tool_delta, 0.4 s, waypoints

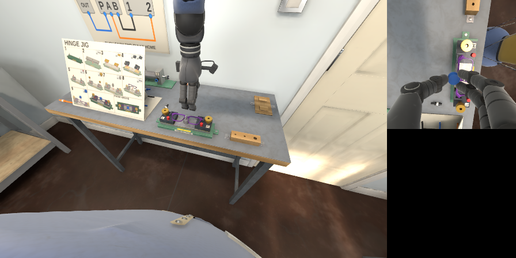R -7 319 427, 1 100 1, -28 1 -96, 18, tips 0 -18 177, 15 23 178, -15 21 178. Base. Camera 426, 0 75 66, 100 0 0

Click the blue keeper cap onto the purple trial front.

R484532514500500499485t500506498i500496499m500495498 B500500500
